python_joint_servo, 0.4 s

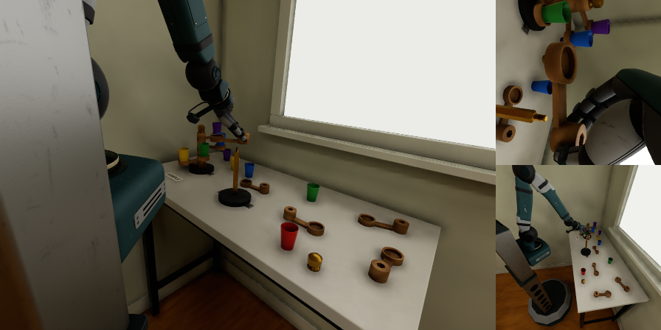R joints 27 10 142 -24 -54, 463 -225 216, 15 -63 -76, 97 24 0, 28, tips 15 23 124, 21 65 126, 4 66 125. Torso joints 667. Base. Camera -238 -230 367, 94 -3 -33, -1 -100 6
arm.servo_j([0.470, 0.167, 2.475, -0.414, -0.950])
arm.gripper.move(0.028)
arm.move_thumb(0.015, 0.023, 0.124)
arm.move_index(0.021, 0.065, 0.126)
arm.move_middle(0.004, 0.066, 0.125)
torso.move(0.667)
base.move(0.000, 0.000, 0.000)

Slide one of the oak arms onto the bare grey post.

arm.servo_j([0.430, 0.185, 2.486, -0.446, -0.941])
arm.gripper.move(0.013)
arm.move_thumb(0.017, 0.044, 0.119)
arm.move_index(0.020, 0.050, 0.121)
arm.move_middle(0.004, 0.059, 0.122)
base.move(0.000, 0.000, 0.001)
